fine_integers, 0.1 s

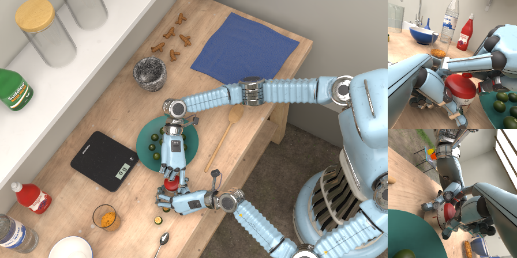R 723 -102 57, 47 10 -88, 0 99 11, 26, tips 17 62 127, 25 147 128, 5 62 70, -9 59 62, -21 58 57. L 734 -79 23, 18 -80 -57, -98 -21 -2, 71, tips 15 -30 127, 28 -111 127, 6 -124 127, -9 -58 63, -21 -57 57. Camera 593 457 1476, 1 -45 -89, -97 21 -12
72281,-10188,5676,291,26527,1446,2606,1726,6176,12712,2483,14652,12754,529,6213,7034,-931,5890,6221,-2082,5781,5692,73372,-7910,2270,18405,-14982,9769,7085,1514,-2984,12695,2779,-11076,12746,637,-12363,12701,-926,-5831,6291,-2096,-5709,5708

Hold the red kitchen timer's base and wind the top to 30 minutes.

72275,-10202,5636,-8,26559,1440,2711,1632,5960,12695,2600,14690,12743,611,6203,6884,-962,5852,6270,-1990,5842,5651,73374,-7931,2301,18389,-14967,9744,5592,1575,-3704,12855,2602,-10018,12485,640,-12376,12736,-959,-5830,6277,-1987,-5734,5668
